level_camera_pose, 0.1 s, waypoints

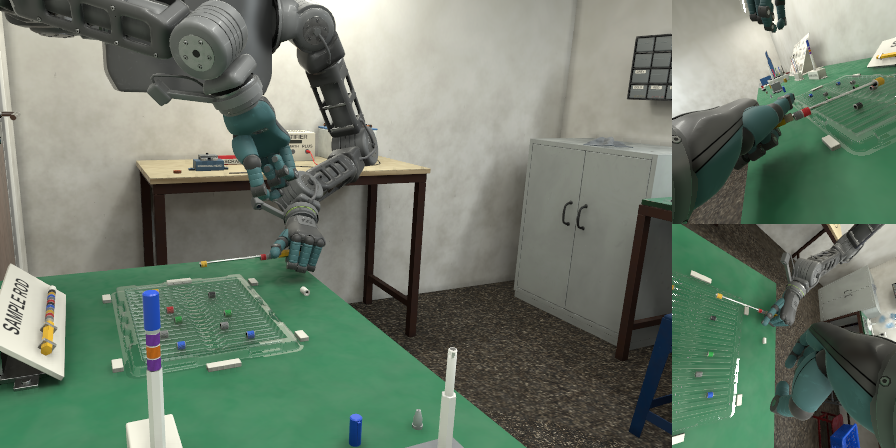R -81 153 747, 31 91 -26, 21 20 96, 12, tips 17 28 106, 17 66 107, 6 44 74, -10 40 66. L -68 331 915, -12 88 -46, -34 40 85, 0, tips 64 -96 80, 23 -47 56, 5 -45 53, -12 -43 47. Base. Camera 328, 1 23 97, 100 -3 0
R480538437531591474521520596012t500500500i500500500m500500500r500500500 L483583479488588454466540585000t500500500i500500500m500500500r500500500 B500500500

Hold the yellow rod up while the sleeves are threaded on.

Rm500499500 L485576465449565443450531581000i500497499m500497499r500497499 B499500500
